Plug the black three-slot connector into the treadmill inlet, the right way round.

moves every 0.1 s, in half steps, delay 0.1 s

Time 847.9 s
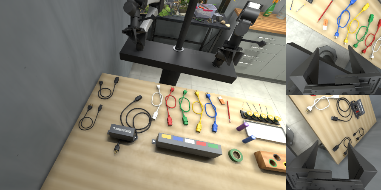C553 R506621429506579439432459440075 L641621402490590459415471456075

hold
R500506492500496502500
R497516478503488503500
R492528453502474510500
R484540428502458518500
R483550414503444524500
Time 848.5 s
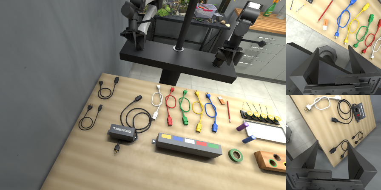C553 R504624421510580441446455429075 L641621402490590459415471456075

R483552412502434528497
R483548414499426531500
R486550417498420529500
R488550425494416528500
R490548433491416526500
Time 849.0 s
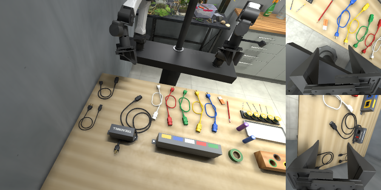C553 R501636401525584453511449415072 L641621402490590459415471456075

R491544439487414525500
R495540440485412524497
R496538444482410520500
R497538449479410519500
R497538456477412515500
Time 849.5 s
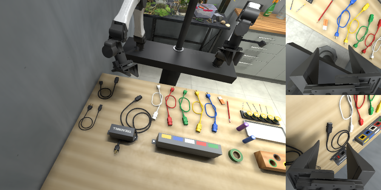C553 R499646387539585466573448456069 L641621402490590459415471456075

R497538458474410512500
R499536459471412508500
R502536461469412507500
R503534467466414505497
R503534469464414502500
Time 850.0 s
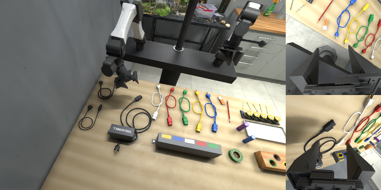C553 R498654378554582480582454533067 L641621402490590459415471456075

R504534471461416498500
R502534473458416497500
R503534475456416493500
R505534474453420490500
R506534478452426488500
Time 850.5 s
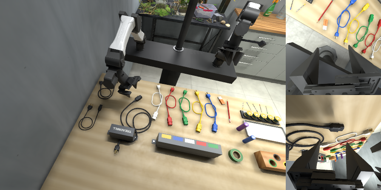C553 R498662372566575495534476591066 L641621402490590459415471456075

R509532484455434489497
R510528492465450489500
R508524500478468492500
R505518505490484494500
hold
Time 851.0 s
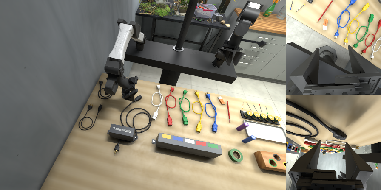C553 R500667370572570503495501600063 L641621402490590459415471456075

R500506500500498498500
R500504500
R498504500500500498497
R502510502502500498500
R513518501503498495500
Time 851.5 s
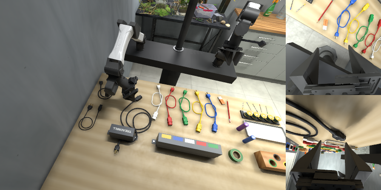C553 R501667370572569504494501600060 L641621402490590459415471456075

R513528501503498493500
R516536501503498493495
R518536500503498493500
R517532502503498495500
R511522504503500497500
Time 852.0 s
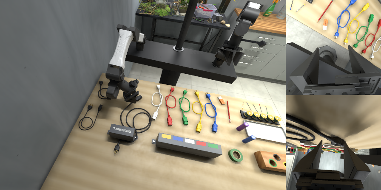C553 R504674370575566506493499600055 L641621402490590459415471456075

hold
R502508502
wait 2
R510504498
R519500492500500500489
R522500489
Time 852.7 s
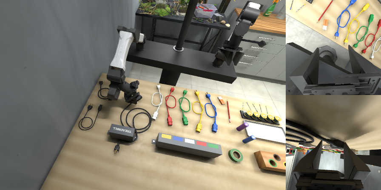C553 R506675370575566507493498600044 L641621402490590459415471456075

R520506488
R514506491
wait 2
R503502497500500498460
R503504497500500498460
R505504497500500500460
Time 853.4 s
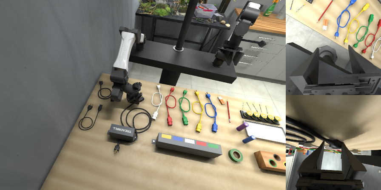C553 R508675369575566506493498600044 L641621402490590459415471456075

hold
hold
R502504500500500498474
hold
hold
hold
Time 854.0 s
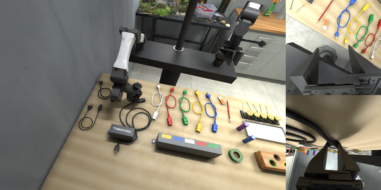C553 R508675368575566506493499600025 L641621402490590459415471456075

hold
R502504500500500500521
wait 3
R502502502
R507500503500496500500
R511498506500494500500
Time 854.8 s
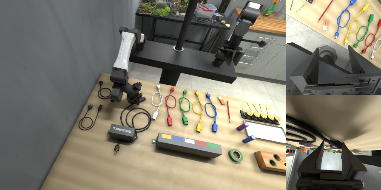C553 R508675368575566506493499600046 L641621402490590459415471456075

R514498507500492500500
R514502507500492500500
R512498508500494500500
R508494507500496500500
R503494505
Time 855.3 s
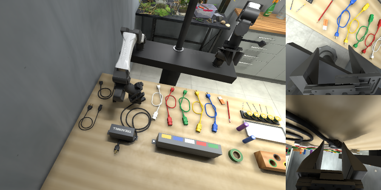C553 R511675370575565510488499599046 L641621402490590459415471456075

hold
hold
R500494500500498502460
R502494500500498502460
R502494498498498500465
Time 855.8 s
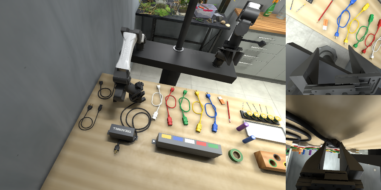C553 R512675370575566511487498599024 L641621402490590459415471456075

R500496500
hold
hold
R502480498498500500500
R499456494494500501500
R492426481486502503500
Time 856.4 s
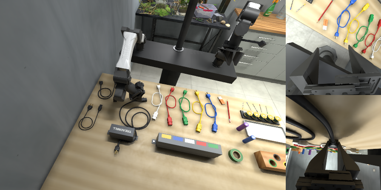C553 R511672370575566510487500599024 L641621402490590459415471456075

R489408470483506506500
R487424460496520521500
R485454458516536535500
R480476455523548540500
R482484453519554539500
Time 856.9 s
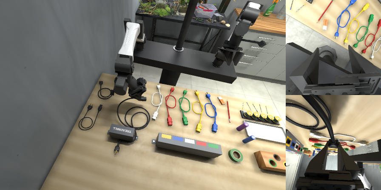C553 R508660362561579500508494600024 L641621402490590459415471456075

R484494454514560538500
R483502459510562537500
R483506461505564532500
R482504457500566529500
R482496455491568524500
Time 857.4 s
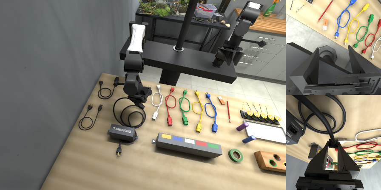C553 R506661354533593486559491580024 L641621402490590459415471456075

R482490453482570520500
R481490461477570515500
R482498463476570511500
R483512471477568507500
R482512471474568504500
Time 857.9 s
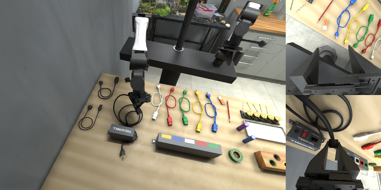C553 R503663343507591458594509534024 L641621402490590458415471456075

R482506471471568500500
R480500465469564497500
R480498463470558494500
R481500467474548493500
R480510472485532495500
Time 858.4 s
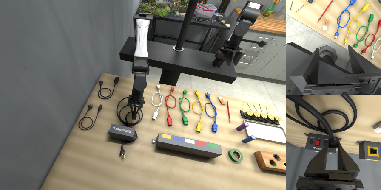C553 R500664335485577439598505482024 L641621402490590459415471456075

R480526484496518499500
R489530496
R489522506507504503500
hold
hold
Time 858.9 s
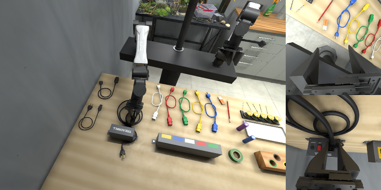C553 R499668332482577438597503476024 L641621402490590458415471456075

hold
R485490489497504503500
R481486479493504506500
R479484478489504506500
R479490478489502506500
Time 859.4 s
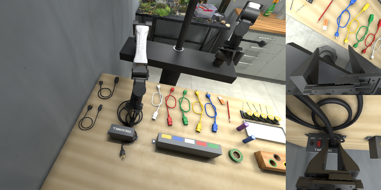C553 R497667330481574436597503475024 L641621402490590459415471456075

R477496480493502506500
R478498482495504505500
R480498484495504505500
R483498485
R483496485
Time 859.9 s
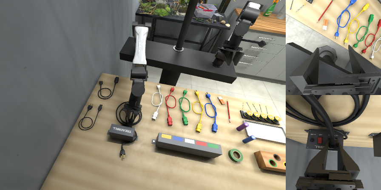C553 R495668328479573435597505474024 L641621402490590459415471456075

hold
hold
hold
R489492496495502503500
R495496507498500502500
R497498513
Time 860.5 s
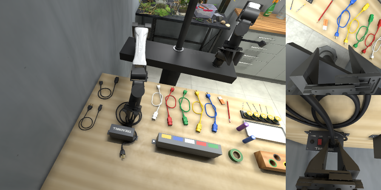C553 R496669329480573435597505475024 L641621402490590459415471456075

R494494510
R493490504497500503500
R491490498
R495494495498500502500
R493498495
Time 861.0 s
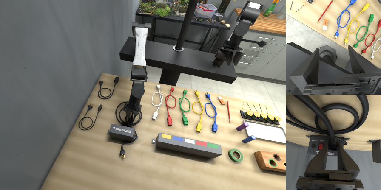C553 R496671331479574436597505475024 L641621402490590459415471456075

R492500491
R490502492
R490502492
hold
R491502496
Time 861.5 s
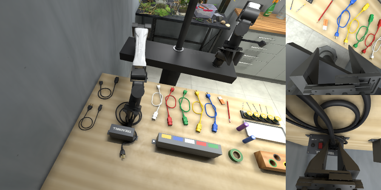C553 R495671330479574435597505475024 L641621402490590459415471456075

hold
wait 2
R489500498500502502500
R487500497500504502500
R485498495
R485498495498504502500
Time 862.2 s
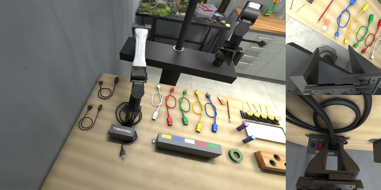C553 R495671329479574436597505475024 L641621402490590459415471456075

R487498495
R489498494
hold
hold
hold
R489498496500502502500
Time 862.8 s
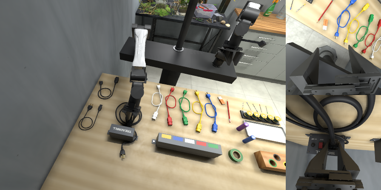C553 R495671329479573435597505474024 L641621402490590459415471456075

R489498496500500502500
R487496495
R487496495498500502500
R489492488497500503500
R488488480492502502500
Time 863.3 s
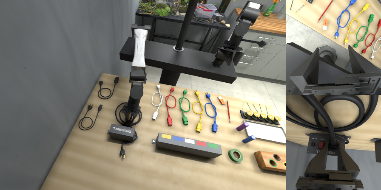C553 R494671328479574436597506475024 L641621402490590459415471456075

R487476466484502503500
R482466457480502504500
R483462459480502502500
R483462461
hold
hold
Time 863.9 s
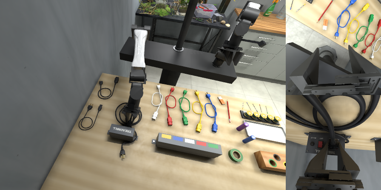C553 R494670327480573435597505476024 L641621402490590459415471456075

hold
R473384402442506506500
R460296345404508509500
R448184305359510510500
R437080276323512514500
R435062275317512513500
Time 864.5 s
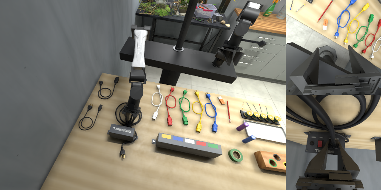C553 R493670323479570432597505475024 L641621402490591459415471456075

R500500500500500500500
R500496502
hold
R495502503
hold
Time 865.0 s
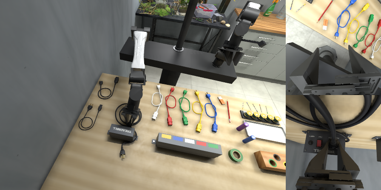C553 R494670324480572433597505477024 L641621402490590459415471456075

hold
R486444444466506503500
R471354375425508504500
R466296342399508505500
R463252328383510507500
R462234324377510508500
R463238328
R468290353401508505500
R477370394433506504500
R487450452472504502500
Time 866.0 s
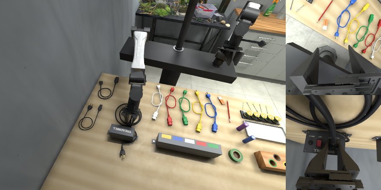C553 R494671324480572433597505477024 L641621402490590459415471456075

R495520515508502500500
R498544539520502500500
R497542533518504500500
R493526516508504500500
R490506494496504501500
R495500487494504501500
R495500487494504501500
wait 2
R493498487492504502511
hold
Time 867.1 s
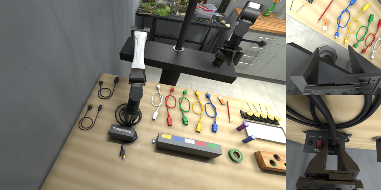C553 R494670324480572433597506477024 L641621402490590459415471456075

hold
hold
R496504499
R497498507
R500492520500504500503
R505474542
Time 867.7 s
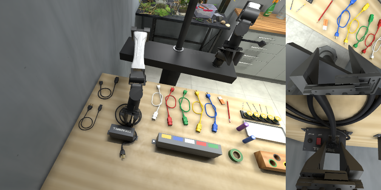C553 R494670323479570431597505476035 L641621402490590459415471456075

R512454555500502500514
R517444562
R519448561498500500512
R517454560
R513462552500502500513
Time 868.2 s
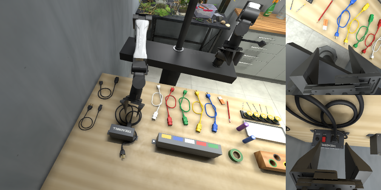C553 R497660337479570432597505476062 L641621402490590459415471456075

R508468537
R505476523
R503484512
hold
hold
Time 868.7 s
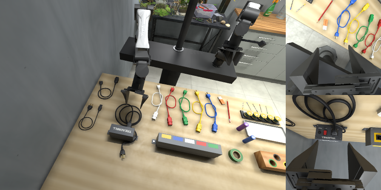C553 R499655344479569431597505475075 L641621402490590459415471456075

hold
hold
hold
hold
hold
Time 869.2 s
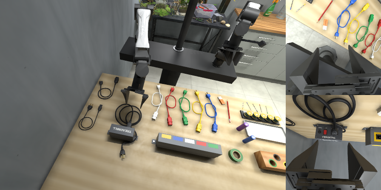C553 R499656344479570431597505475075 L641621402490590459415471456075

hold
hold
